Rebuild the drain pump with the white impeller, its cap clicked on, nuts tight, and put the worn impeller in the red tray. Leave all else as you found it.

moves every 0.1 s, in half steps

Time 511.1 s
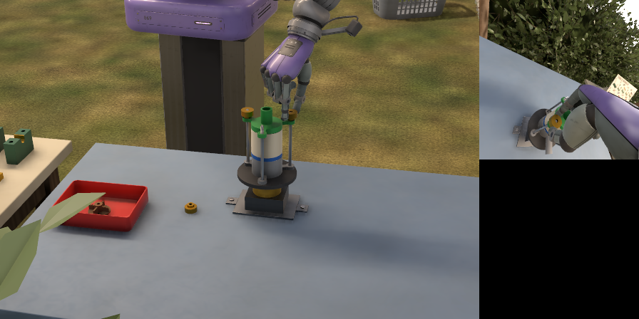C528 R518639557500600501444501417005t514529622i515566623m507531572r492528567l483530557e517589604

R498498501498382499500t500498499i500503500
R498498501499382498500t500495500i500505500m500501503r500500503l500501504
R498496501499382498500m500502507r500501506l500500505
R498496499499382498500i500502500m500501506l499501509
R498496499499382498500t501502500i500501500m499504511r499503508l499502511
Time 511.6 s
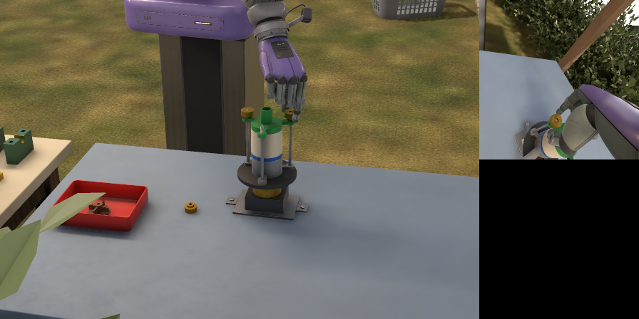C528 R518640558499600501543502410012t514525622i515571623m507533578r492529572l483531562e494589604

R498496499499380496500t501505500i500497500
R498496499499386496500i500493500
R498496499501422496500t500504500i500492499
R498498499501464498500t500504500i500498500
Rt500502499i500498500
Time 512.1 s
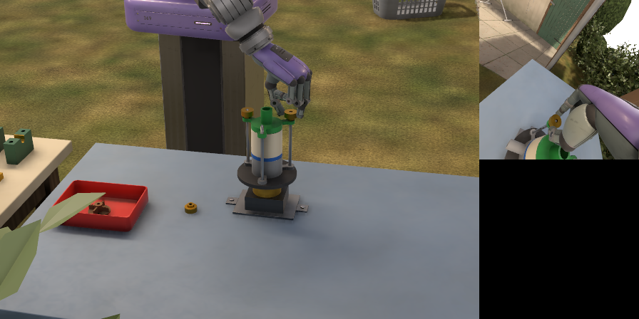C528 R518639557499600500594500465007t515530622i515566623m506536586r491532578l482532570e485589588

R497498503500502500500t501509497i501491499m500499497r500499496l501499498
R499498502501510498500t501515494i502483496m501498496l501499496
R499498502501522498500t502515494i503482495m501498496r500499496l502499496
R498498501502558501500t502518494i503480495m501498496r500499496l502500496
R497498503501594502500m500498496r500499496l502500496
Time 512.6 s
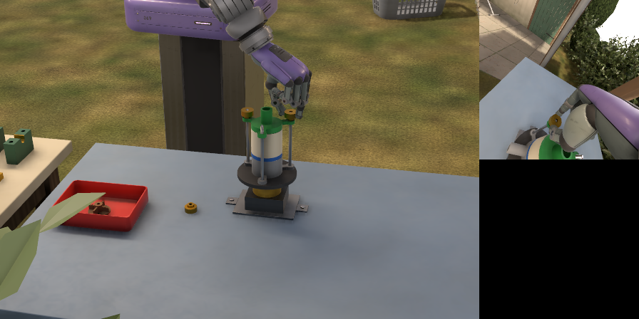C528 R518640557500600501585501448003t515532621i516565622m507534582r491531574l483531566e486589593

R499498504499614502500t502519493i503479494m500499496r500499496l501499496
R499498504498618501500t502519493m500499496r500499496l501499496
R499498502498618501500m500499496r500499496l500499496
R499498502498618501500m500499496r500499496
R498498501498620501500m500499496r500499496l500500498
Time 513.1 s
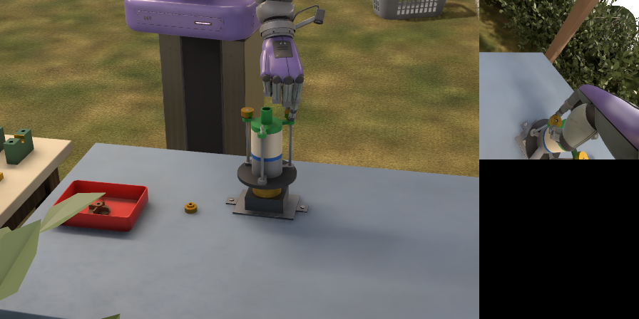C528 R518639557501600502500502400001t515532621i515565623m507532576r492529569l483530559e503589607

R498498501498620501500t503519493m500499496r500500496l500501498
R498498499499620502500
R498498499499612502500m500500497r500500496
R498498499501572504500
R498498501501530502500
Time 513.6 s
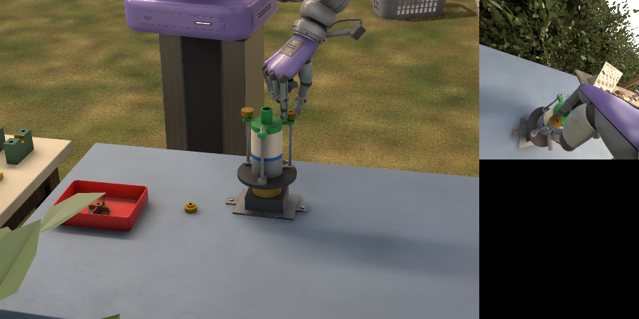C528 R518639557501600500420500439002t515531622i515564622m507532571r492529565l483531557e524589599

hold
hold
hold
R498498499500496500500t501511497i501490498r500500499
R498498499500482500500t500499500i500499500r500500501
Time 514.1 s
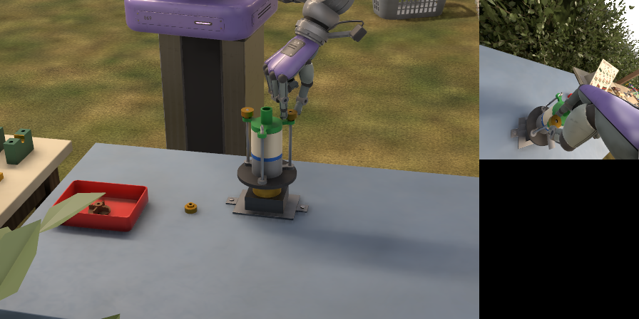C528 R518639557501600500420501440002t515531622i515564622m507532571r492528565l483531556e524589598

R498498501500444500500i500501500r499500500
R498498501500408500500r500500499
R497498503500386500500t500500499i500501500r500500499
R498498501499382498500t500499500i500501500
R499498502499382498500t499497500i500503500
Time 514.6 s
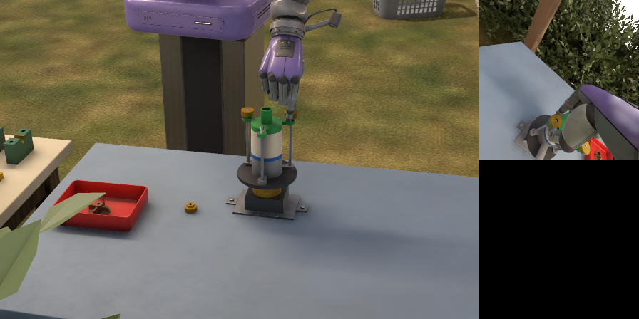C528 R518640557500600501492501400006t516528622i515567623m507532571r492528565l483531557e508589607

R498498501499380498500i500504500
R498496501499380498500i500503500
R498496499499382498500t500503500i500497500m499505516r499503513l499501514
R498496499499382496500t500506500i500494499
R498496499499388496500i500495500
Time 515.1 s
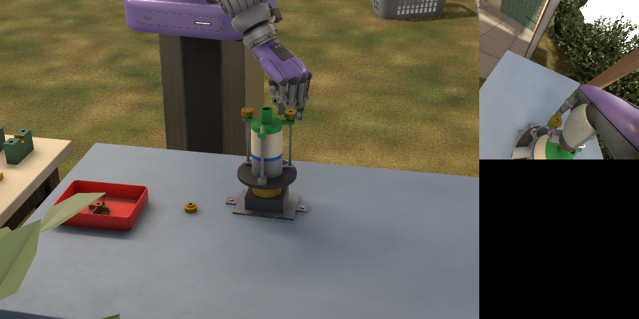C528 R518639557499600500582501443007t515530622i515567623m506536584r491531577l482531568e488589597

R498496499501422496500t500501500i500499500
R498498501501462498500t500505498i501493499m500499500r500500499l501501500
R499498502t501514495i502485497m500498496r501499496l501500497
R499498502501502498500t502520492i503478494l502499496
R499498502502510499500m500498496r500499496l502499496
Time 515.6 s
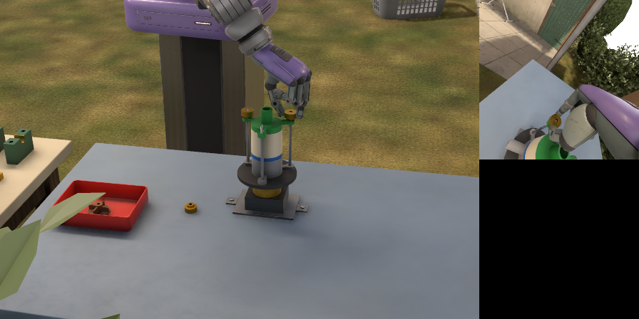C528 R518639557500600500593500464004t515531621i515565623m506535583r492531575l483531566e484589588

R499498504500522500500t502520492i503479494m501498496r500499496l501499496
R499498504500558500500m501499496r500499496l501499496
R499498504500596500500m500499496r500499496l501499496
R499498504500614500500t504520492m500499496r500499496l501500496
R499498504499618502500m500499496r500499496
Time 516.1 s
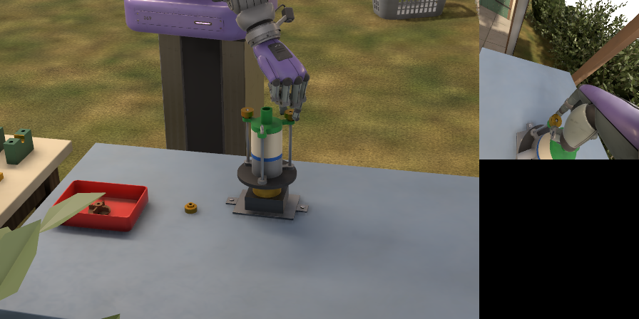C528 R518640557500600501550501414002t513532621i515565622m507533577r492529570l484530560e490589601

R499498502498618501500t505519493m500499496r500499496l500500498
R499496502498620501500m500499496r500499496l500500498
R499498502498620501500
R500498500499620502500t505519493m500500497r500500496l500501499
R500496500499620502500
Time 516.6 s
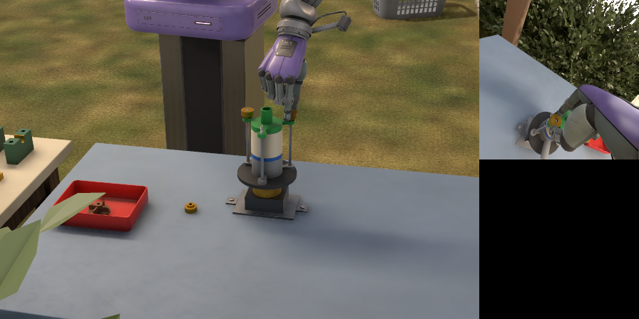C528 R518640558501600501451502413002t514531621i515564622m507532572r492528566l483531557e512589606

R500496500499612502500t504515495i502485496r500500498
R498496499499568504500t501506498i501495499m500500501r500500501l500500501
R498498499499512502500t500500499i500501500l500499501
R498498501500452500500t500500499
R498498501500408500500i500501500
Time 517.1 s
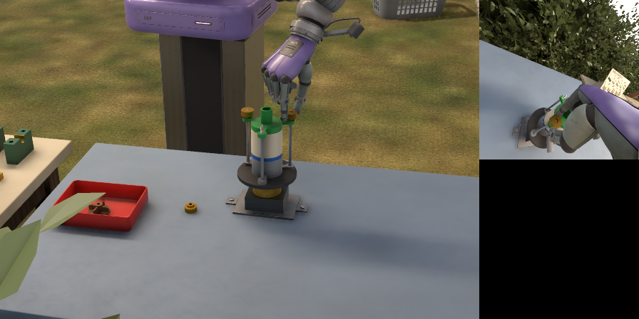C528 R518640557501600500430501429005t513529621i515566623m507532573r492528567l483530557e521589601

R498498501500386500500t501500500i500501500
R498498501500382500500t500498500i500503500
R498496501499382498500i500503500
R498496501499380498500i500502500
R498496499499382498500t501497500i500501500m500502504r500500503l500501504
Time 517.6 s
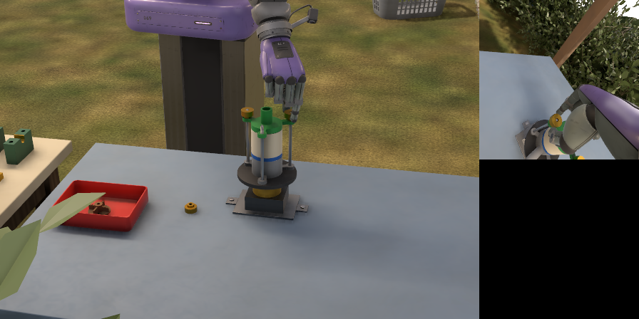C528 R518640558499600502534502406009t514527621i515569623m507532573r492528567l483530557e498589606

R498498499499382498500t501500501i499502500m499504514r499503511l499502513
R498496499499382496500t501504501i499498500
R498496499499386496500t501504501i500494500
R498496499499422496500t501505500i501493500r500501502
R498498499501464498500t501504499i501499500
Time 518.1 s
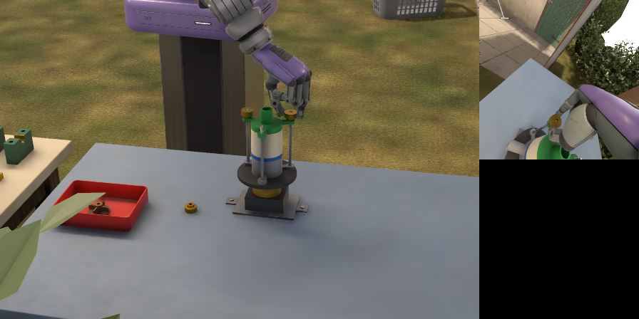C528 R518640557500600499593500464006t515530622i515566623m506536587r491531578l482532570e485589589

Rt501511496i501492498m500499497r500499497l501500499
R499498502502502499500t501518493i502484496m500498496r500499496l502499496
R499498502501510498500t502519493i503481495m501498496r500499496
R499496502500522500500t502519493m501498496r500499496l502499496
R499496502500558500500m500498496r500499496l501499496
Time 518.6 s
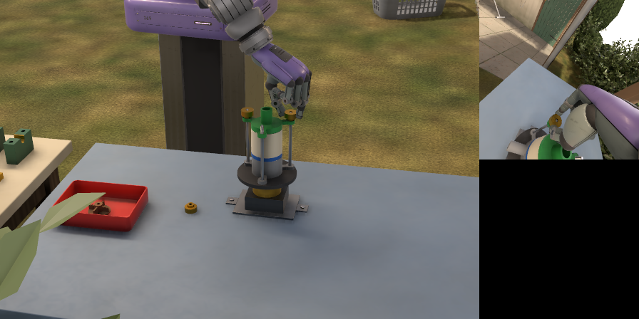C528 R518640557500600500589501455002t514532622i517565623m507534582r492530574l483531565e485589590

R499498502500594500500m500499496r500499496l501499496
R499498504500614500500t503520492m500499496r500499496l501500496
R499498502499618502500m500499496r500499496
R499498502498618501500t504519493m500499496r500499496l500500498
R500498500498618501500m500499496r500499496l500500498
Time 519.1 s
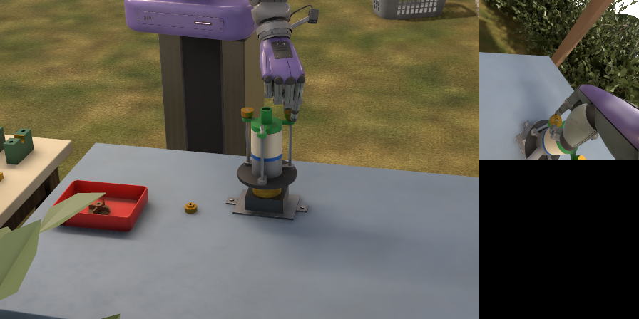C528 R518640558501600501511501401001t514533621i517565623m507532576r492529569l484530559e498589606

R498498499498620501500
R498498499499620502500t505519493m500500497r500500496l500501499
R498498499499620502500
R498496499499610504500m500500497r500500497l500501499
R498496499499572504500
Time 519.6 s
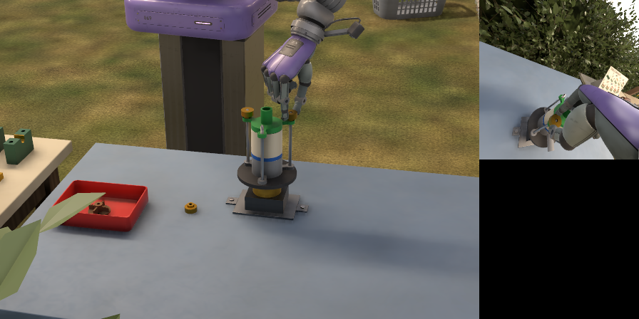C528 R518640558501600500423500437002t515532622i517565623m507532571r492528565l483531557e521589601

R498498499501532502500
Rt504520492m500501499r500501498
hold
hold
R496498499500494500500t502510497i500491498r500500499
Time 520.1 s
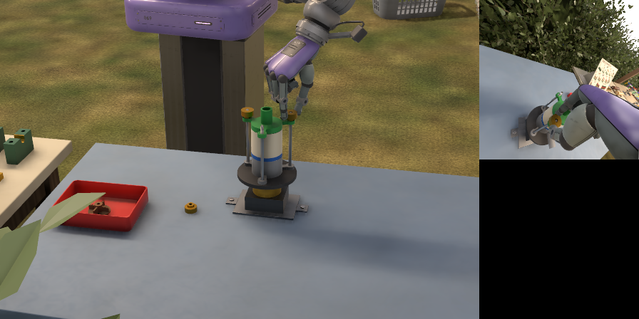C528 R518640558500600500419500442002t515532622i517565623m507533570r492529564l483531556e525589598

R496498499500482500500t500499500i500499500m500499500r500499500
R496498499500446500500i500501500
R498498499500408500500
R497498503500386500500t500500499i501501500
R497498503498380499500i500501500
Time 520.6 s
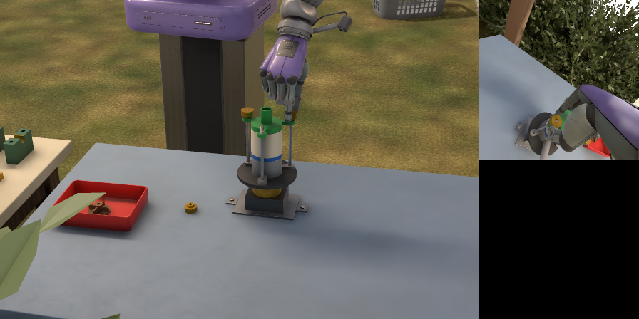C528 R518640557500600501472501404006t516529622i517567623m507532570r492528565l483531557e513589606

R498498501499380498500t499498499i500503500
R498498501499382498500i500503500
R496496499499382498500t500498500i500502500
R496496499499380498500t500501501i499502500m499505517r499503513l499501514
R498496499499380498500t500504501i499498500
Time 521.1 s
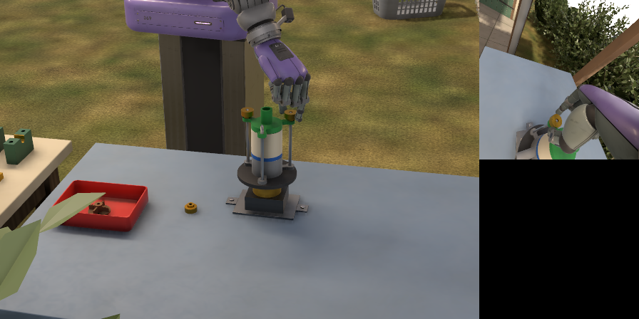C528 R518640557498600500569501427009t515528622i516570623m506533578r492529571l482531563e491589601

R498496499501386496500i499494500
R498496499501422496500t500502499i499499500
R498498499501464496500t500508497i500495499m500499499r500500499l501500500
R499498504t501517494i502488497m501498496r500499496l501500497
R499498504500502500500t502522492i503482495l502499496
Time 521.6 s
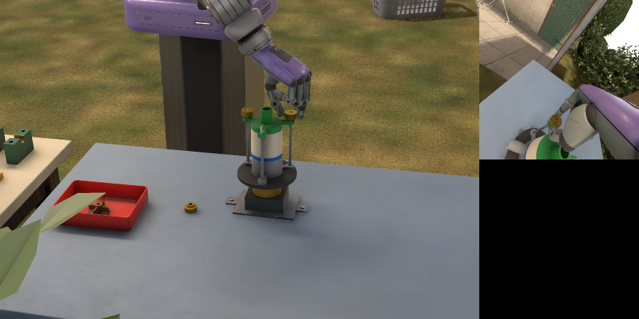C528 R518640557500600500594500465005t515531621i516566622m506535584r491531576l482532568e484589588

R499496502500510500500m500498496r500499496l502499496
R499496502500522500500m500498496r500499496l502500496
R499498502500558500500m500498496r500499496l501500496
R499498504500594500500t504520492m500499496r500499496l501499496
R499498504500614500500m500499496r500499496l500499496
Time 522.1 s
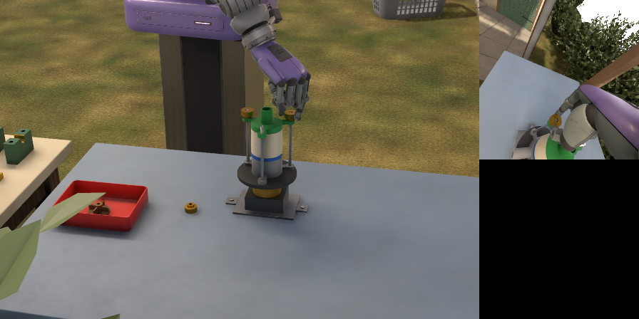C528 R518640557500600501566501425002t513532621i516566622m507533579r492529571l484530561e488589597

R499498502500618500500m500499496r500499496
R499498502498618501500t506519493m500499496r500499496l500500498
R500498500498618501500m500499496r500499496l501501498
R500498500498620501500
R500498500499620502500m500500497r500500497l500501499
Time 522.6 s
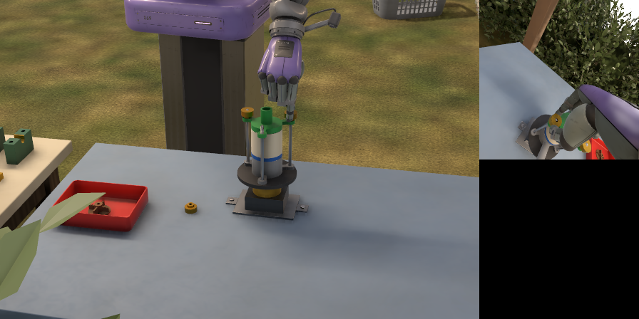C528 R518640558502600501470501405001t514532621i516566622m507532573r492528566l484531557e507589607

R499498498499620504500
R499496498499612504500t504515495i501488497
R498496499499568504500t501505498i500496499m500500501r500500501
R496498499499514502500t500500499i500501500
R496498501502452501500t501500500i500501500
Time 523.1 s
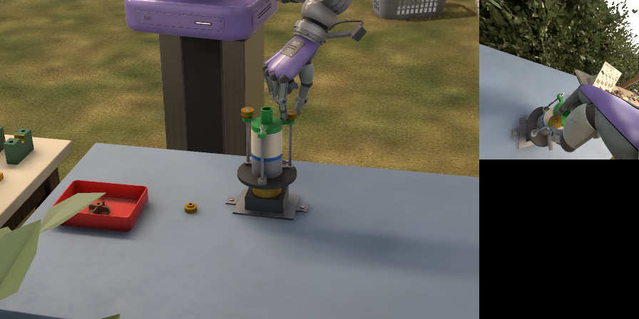C528 R518640557501600500425500434004t514530622i516566622m507532573r492528567l483531557e523589599

R498498501502408501500t501500500i500502500
R498498501500386500500
R498498501498382499500i500501500
R498498501499382498500
R498496501499382498500i500499500
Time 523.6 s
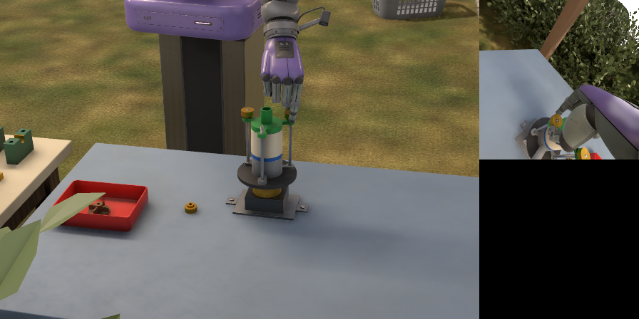C528 R518640558499600501513502401006t515530622i516568622m507532573r492528567l483531557e503589607

R496496499499382498500t499500500
R496496499499380498500t500501500i499507500m499504514r499503511l499501514
R498498499499380498500t501502500i499503501
R498496499499388496500t502510497i501494499m500503508r500502506l500501509
R498496499501422496500t502518494i502482497m500500497r500500497l501500498
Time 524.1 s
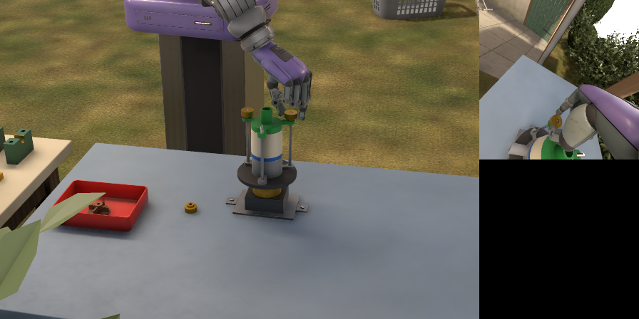C528 R518640557499600500590501457005t516531622i516567623m506535585r491531577l482532569e486589592

R498496499501462498500t502520492i502481495m500498496r500499496
Rt501520492m500498496r500499496l501499496
R499498502501502498500i502485496m500499496r500499496l501500496
R499498502501510498500m501499496r500499496l501500496
R500496500500522500500m500499496r500499496l501500496
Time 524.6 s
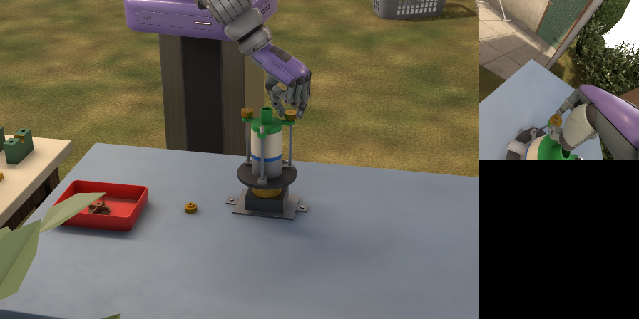C528 R518640557500600500592500461002t515533621i516566622m507533578r492529571l483531561e484590589

R500498500502558501500m500499496r500499496l501500496
R499498502500594500500m500499496r500499496l500500497
R499498502500614500500m500499496r500499496l500500498
R500498500498618501500
R500498500498620501500m500500497r500500497
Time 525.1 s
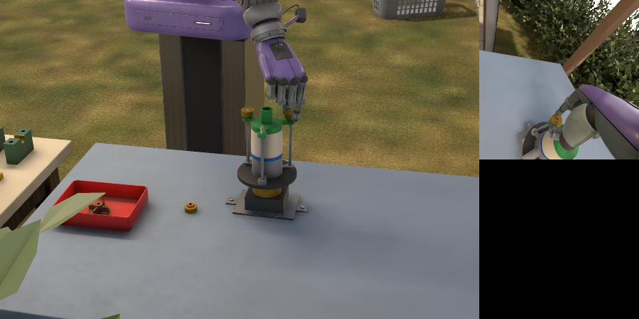C528 R518640558500600502531501405001t515533621i516566622m507532573r492528566l483531557e494589604

R500498500498620501500
R498498499498620501500
R497498497498620501500
R497498497499620502500
R496498499499612502500
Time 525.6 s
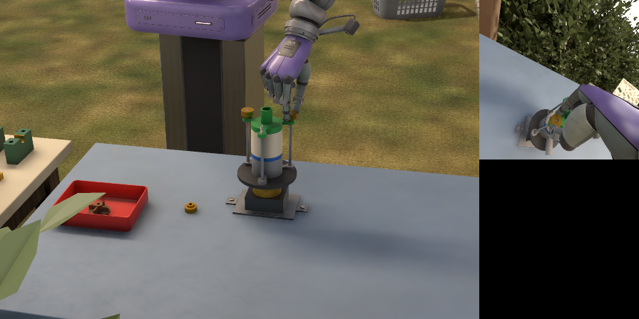C528 R519640558502600500434501425001t515533621i516566622m507532571r492528566l483531557e517589604

R496496499499574504500
hold
R494498500501506502500t504520492m500500499r500501498
hold
hold
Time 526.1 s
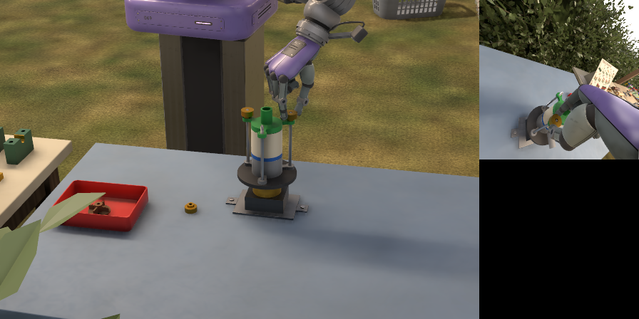C528 R519640558500600500419500441002t516532621i516565622m507532570r492529565l483531557e525589598

R498498499500500500500
hold
hold
hold
R498498501
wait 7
R496498499500494500500t501516494i501488497r500500498
R496498499500484500500t500506498i500495499r500500499
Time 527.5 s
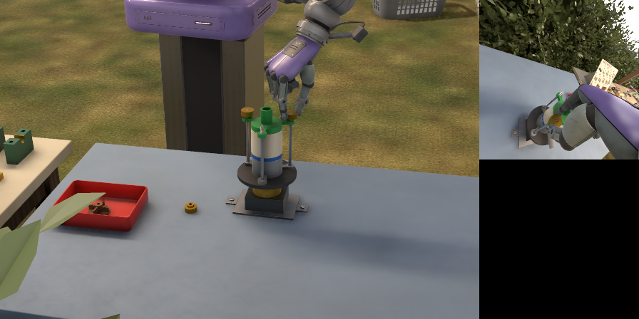C528 R519640558500600500419500441001t516533621i516566622m507532570r492529565l483531557e525589598

R496498499500446500500t500499500i500501500r499500500
R496498499501408498500r500500501
R495498503501386498500i501501500r500501500
R495498503499382498500t499500499i500501500r500500499
R498498501498382499500r500500499
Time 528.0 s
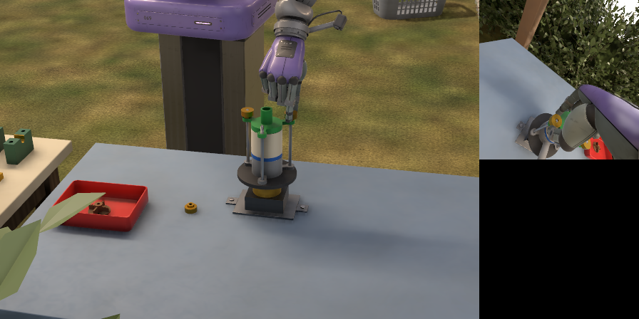C528 R518640558500600502482502402005t517530622i516568622m507532570r492529566l483531557e508589607

R498496499499382498500
R498496499499380498500
R496496499499380496500t499499501i499507501m499504517r499503512l499502514
R498496499499380496500t499505499i500499500m499504516r499502511l499501513
R498496499499388496500t500513496i501489498m500502509r499501505l500501507
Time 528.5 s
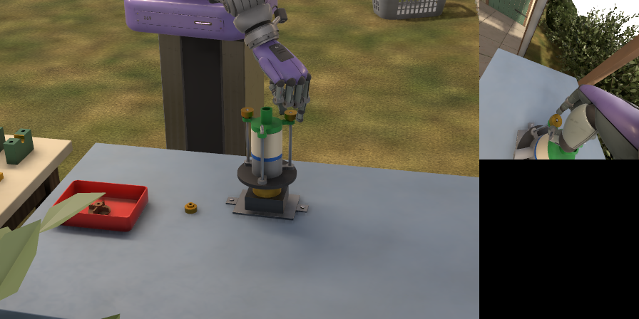C528 R518640558498600501576502435008t516530621i515572623m506534582r492530575l482531567e488589596

R498496499499424496500t502520493i503479496m501499496r500499496l501500497
R498496499499464498500i502483496m501498496r500499496l502499496
R499496502501490498500m500499496r500499496l501500496
R499496502501502498500m500499496r500499496l501500496
R500498500501510498500t500515494i501488497m500499496r500499496l501500496
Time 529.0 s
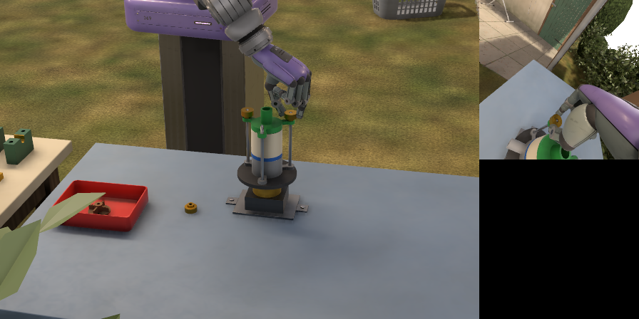C528 R518640557500600500593500464002t516533621i516566622m507533578r492529571l483531562e484589588

R500498500500522500500t500509497i501495499m500499496r500499496l501500496
R499498502500558500500t500508497i501497499m500499496r500499496l500500497
R499498502500594500500t501510497i501494499m500499496r500500496
R499498502500614500500t502513496i501492499m500500496r500500496l500500499
R501498502499620502500t503514495i501489498
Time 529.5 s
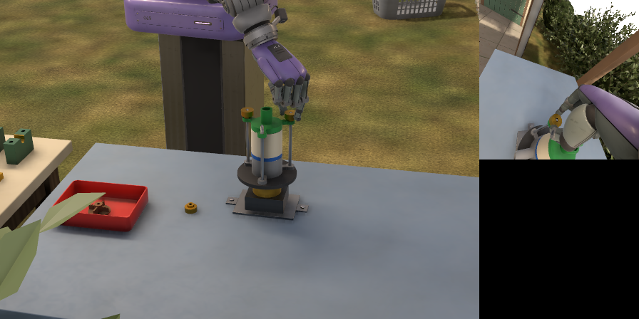C528 R518640558500600502559501419001t514533621i516566622m507532572r492528566l483531557e490589601

R502498501498620501500t503516494i501486497m500501498r500500497
R500498500498620501500t504517493i502484496
R498498499498618501500t504518493m500500499
R498498499498620501500t504520493i502483496r500501498
R501498498499620502500
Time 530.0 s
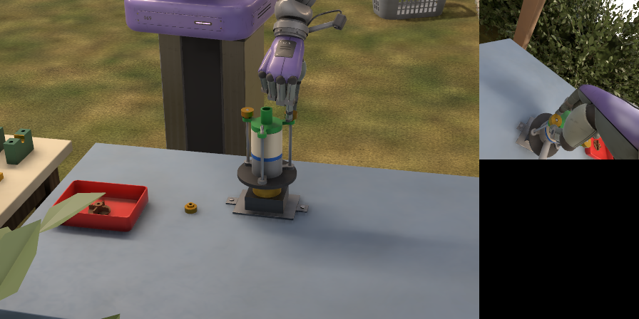C528 R518640558501600501460501408001t515533621i517565622m507533570r492528564l483531557e512589606

R499498498499612504500t503515495i501488497
R498498499499568504500t501505498i501496499r500499500
R496498499499514502500t501500500i501501500
R496498501502452501500t501500499
R498498501502408501500t501500499i500501500
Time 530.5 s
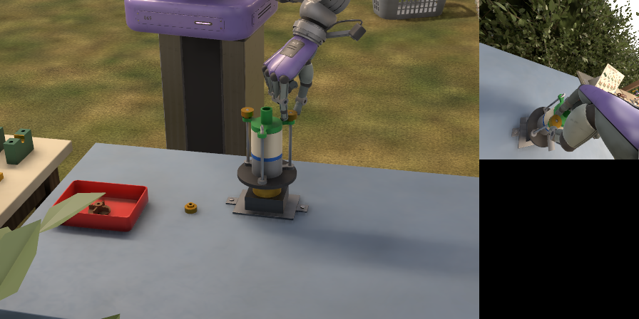C528 R519640557501600500429501429004t514530622i517566623m507532570r492528565l483531557e521589601

R498498501500386500500i500502500
R498498501498380499500t499500500
R498498501499380498500i500501500
R496498501499382498500i499500500
R496496499499382498500t500499500m500500502r500501501l500500501
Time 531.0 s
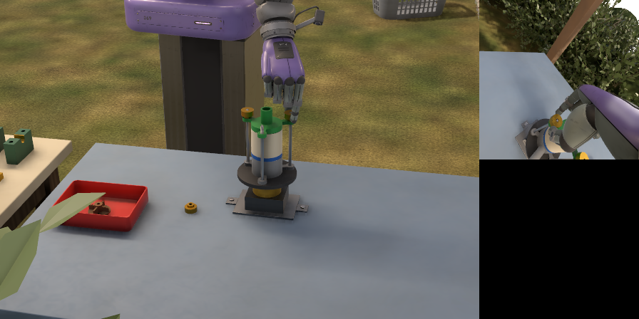C528 R518640558499600502523502403006t514530621i517569623m507532570r492528565l483531557e498589606

R498496499499380498500t501500500i499503500m499504517r499503513l499502514
R498496499499382496500t501503500i499500500
R498496499499388496500i499496500
R498496499499422496500t500499500i500498500l500501504
R498498499501462498500t500507498i501496499m500500499r500500498l501500500
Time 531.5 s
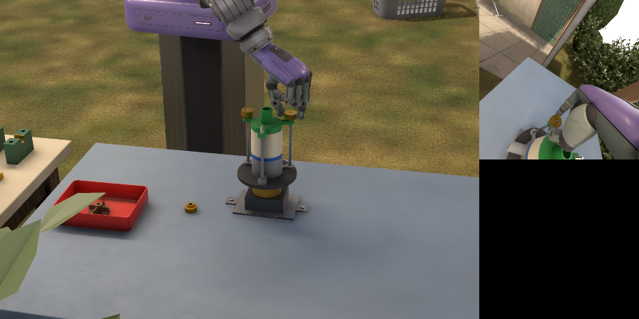C528 R518640557499600500592500461008t516529622i515568623m506536586r492531578l482532570e485589589

R499498502t501516494i502489497m500498496r500499496l501499496
R499498502500502500500t501514496i501490498l502499496
R499496502501510498500t501508498i501495499m500498496r500499496l502499496
R499496502501522498500t501510497i500494499m500498496r500499496l502500496
R499498502500558500500t502513496i501491498m500499496r500499496l501499496
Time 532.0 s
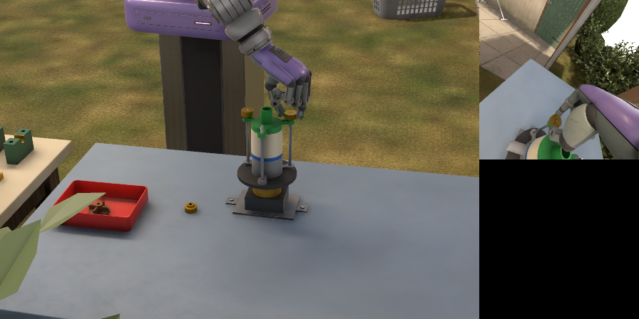C528 R518640557500600500591500459004t515531621i516566622m506534581r492530574l484531565e485590590

R499498504499594502500t501509497i500496499m501499496r500499496l501499496
R499498504499614502500t502511497i501494499m501499496r500499496l500499496
R499498502498618499500t501512496i501490498m500499496r500499496
R500498500498620499500t502513496i501487498m500499496r500499496l500500498
R500498500498618501500t503515495i502485497m500499496r500499496l500501498
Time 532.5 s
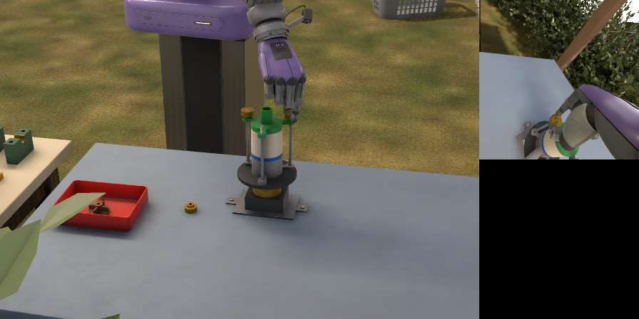C528 R518640558501600502520501402003t515532621i515567622m507533575r492528568l483530559e498590606

R498498499499618502500t503517494i503483496m500499496r500500496
R498498499499618502500t503519493m500500497
R498498499499618504500t502521492i502482495m500500497
R498498499499612504500m500501498r500501498
R498498499499572504500
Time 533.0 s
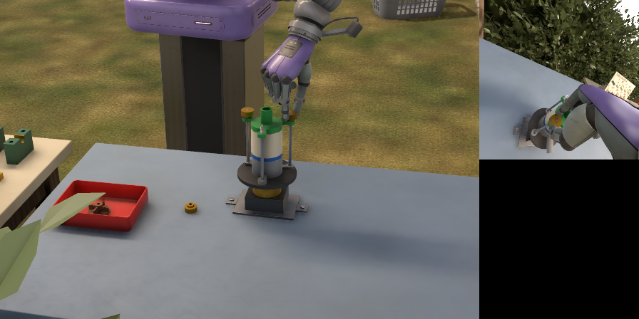C528 R519640558501600500428501431002t515532621i515565622m507532570r492528565l483531557e522589601

R496498499499532502500
hold
hold
R498498501500500500500
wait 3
R498498501
hold
hold
